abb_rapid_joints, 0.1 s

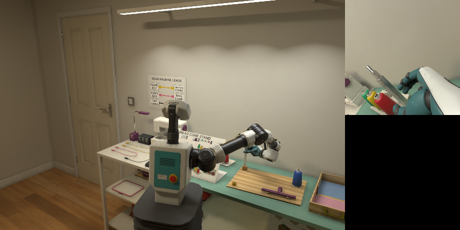R joints -46 131 64 -117 -58 -43, 601 -381 159, 24 92 -29, 97 -25 0, 30, tips 15 25 124, 23 70 125, 6 70 125, -10 40 66, -22 39 60. Torso joints 221. Base. Camera -1278 -405 912, 92 28 -26, 29 -96 -2
MoveAbsJ [-45.7,130.7,63.8,-117.4,-58.4,-42.7], vmax, fine, tool0;
g_MoveTo 29.8;
Set_thumb [15.0,24.8,124.4];
Set_index [23.3,69.6,125.3];
Set_middle [6.5,69.6,125.4];
Set_ring [-9.7,40.3,66.2];
Set_little [-21.6,39.1,59.8];
Set_torso [221.1];
Set_base [0.0,0.0,0.0];

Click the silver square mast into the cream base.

MoveAbsJ [-45.8,130.8,63.7,-117.4,-58.5,-42.7], vmax, fine, tool0;
g_MoveTo 29.7;
Set_thumb [15.1,24.5,124.5];
Set_index [23.3,69.7,125.3];
Set_middle [6.4,69.2,126.1];
Set_little [-21.3,38.9,60.4];
